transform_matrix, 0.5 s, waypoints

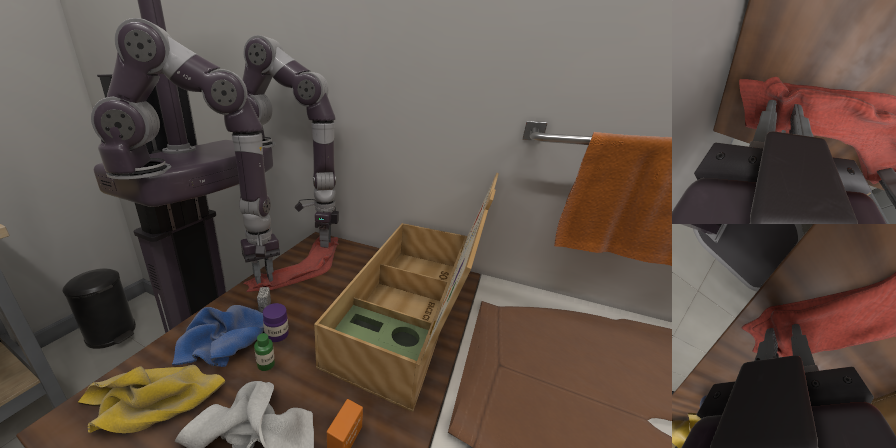R 242 -20 18, 0 0 -100, 57 82 0, 23. L 280 257 18, 0 0 -100, 32 -95 0, 23. Base. Camera 813 -585 532, -46 79 -41, 87 50 -1
right matrix: -0.824 0.566 0.002 0.242 0.566 0.824 -0.001 -0.020 -0.003 0.001 -1.000 0.018; gripper: 0.023
left matrix: 0.949 0.316 0.002 0.280 0.316 -0.949 -0.003 0.257 0.001 0.003 -1.000 0.018; gripper: 0.023
base: 0.000 0.000 0.000

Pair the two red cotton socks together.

right matrix: -0.824 0.566 0.000 0.237 0.566 0.824 0.006 -0.027 0.003 0.005 -1.000 0.018; gripper: 0.039
left matrix: 0.949 0.315 0.005 0.277 0.315 -0.949 0.005 0.265 0.006 -0.003 -1.000 0.017; gripper: 0.039
